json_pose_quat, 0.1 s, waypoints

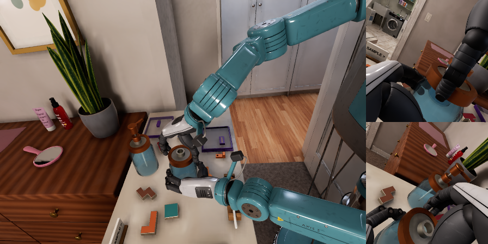R 603 -37 130, 1 0 -100, 87 -50 1, 77, tips 14 1 124, 24 93 125, 6 93 125. L 601 -35 68, 32 -89 -31, -94 -34 0, 73, tips 15 -2 124, 24 -90 125, 6 -91 125. Camera 544 348 521, 7 -80 -59, -99 1 -14
{"right": {"position": [0.603, -0.037, 0.130], "rotation": [0.003, 0.866, 0.500, 0.003], "gripper": 0.077, "thumb": [0.014, 0.001, 0.124], "index": [0.024, 0.093, 0.125], "middle": [0.006, 0.093, 0.125]}, "left": {"position": [0.601, -0.035, 0.068], "rotation": [0.337, 0.664, -0.464, 0.479], "gripper": 0.073, "thumb": [0.015, -0.002, 0.124], "index": [0.024, -0.090, 0.125], "middle": [0.006, -0.091, 0.125]}}

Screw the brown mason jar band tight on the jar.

{"right": {"position": [0.602, -0.037, 0.129], "rotation": [0.000, 0.798, 0.602, 0.000], "gripper": 0.080, "thumb": [0.014, -0.001, 0.124], "middle": [0.006, 0.094, 0.125]}, "left": {"position": [0.602, -0.034, 0.068], "rotation": [0.334, 0.666, -0.464, 0.480], "gripper": 0.059, "thumb": [0.016, -0.024, 0.124], "index": [0.023, -0.079, 0.126], "middle": [0.006, -0.083, 0.125]}}
